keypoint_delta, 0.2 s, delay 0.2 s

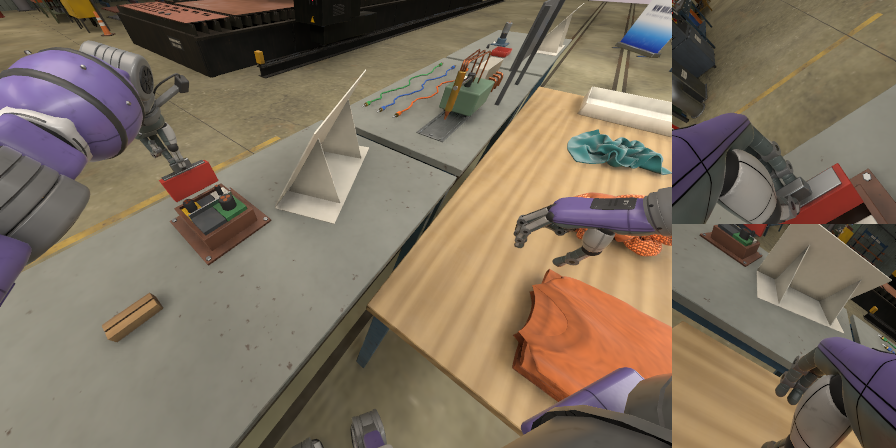R 381 349 231, 0 100 0, -69 0 72, 47, tips 15 16 124, 24 78 126, 6 78 125, -10 40 66. L -390 329 476, 14 99 -10, 76 -17 -63, 7, tips 15 -35 124, 23 -57 125, 6 -58 125, -10 -42 56. Base. Head -19 50. Camera 491, 0 77 64, 100 0 0

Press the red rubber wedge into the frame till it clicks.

R500500500t500499500i500501500m500500500r500500500 L511521487498501507508499499t503480492i498510496m499509496r500499500 B500500500 E501499
